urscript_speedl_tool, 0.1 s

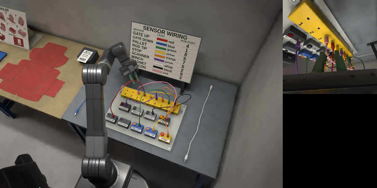R -112 1152 849, 37 79 -49, 79 1 62, 23. Base. Camera 2116, -5 84 54, 100 6 0

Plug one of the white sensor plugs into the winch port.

speedl(in_tool([-0.248, 0.086, -0.084, -0.07, 0.02, -0.90]), a=5)
rq_move(202)
set_base([0.000, 0.000, 0.00])
